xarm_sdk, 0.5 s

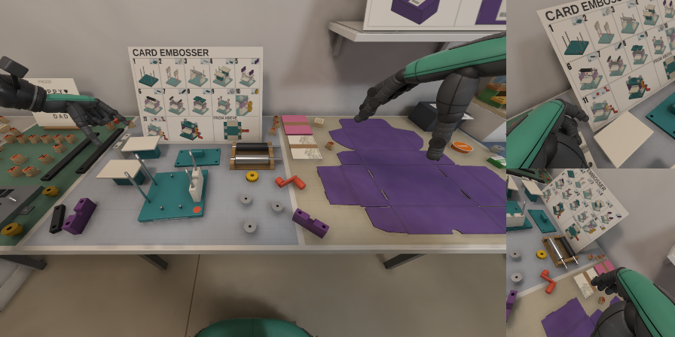R 430 -228 229, 0 0 -100, 87 49 0, 96, tips 15 -12 123, 21 106 124, 4 106 125, -13 107 122, -28 104 102. L 619 410 103, -9 -42 -90, -98 20 0, 64, tips 15 7 124, 15 -100 125, 6 -44 74, -10 -40 66, -22 -39 60. Base. Head 0 32. Camera 200 0 384, 69 0 -72, 0 -100 0
right.set_servo_cartesian([430.1, -227.5, 228.9, 179.9, 0.2, 119.1])
right.set_gripper_position(850)
right.move_thumb(15.0, -12.1, 123.1)
right.move_index(21.1, 105.7, 124.2)
right.move_middle(4.0, 106.3, 125.3)
right.move_ring(-12.5, 106.7, 121.6)
right.move_little(-28.2, 104.4, 102.2)
left.set_servo_cartesian([618.8, 410.3, 102.7, 179.7, -25.3, -101.7])
left.set_gripper_position(565)
left.move_thumb(15.0, 6.9, 124.1)
left.move_index(14.9, -100.2, 125.1)
left.move_middle(6.3, -43.6, 74.2)
left.move_ring(-10.1, -40.0, 65.8)
left.move_little(-21.7, -38.7, 59.7)
base.move(0.0, 0.0, 0.0)
head.move(-0.1, 31.7)

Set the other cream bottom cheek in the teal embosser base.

right.set_servo_cartesian([430.1, -227.4, 228.8, 180.0, 0.1, 119.1])
right.move_thumb(14.9, -12.0, 123.1)
left.set_servo_cartesian([642.4, 438.7, 86.7, 179.4, -25.5, -92.8])
left.set_gripper_position(567)
left.move_thumb(14.7, 7.9, 124.1)
left.move_index(14.9, -100.0, 124.9)
left.move_middle(5.9, -43.2, 74.4)
left.move_ring(-10.2, -40.0, 65.7)
left.move_little(-21.2, -39.2, 59.4)
head.move(0.0, 31.7)
